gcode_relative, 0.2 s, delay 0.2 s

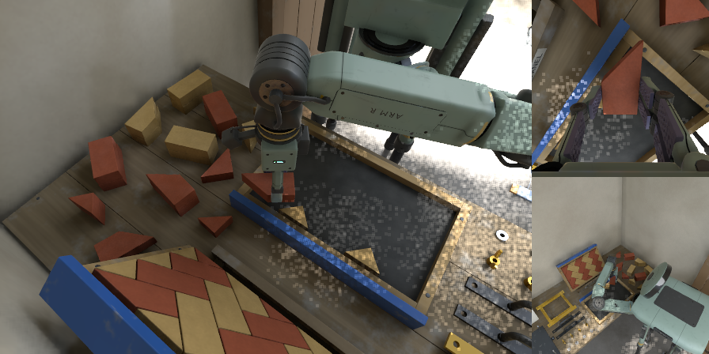R 569 -99 950, 0 -1 -100, -90 -44 0, 50. Base. Camera 860 20 1454, -48 -23 -84, -42 91 -1

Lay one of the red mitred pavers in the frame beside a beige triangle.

G91 G1 X-0.8 Y1.5 Z-0.3 A0.0 B0.1 C0.7 S42.0
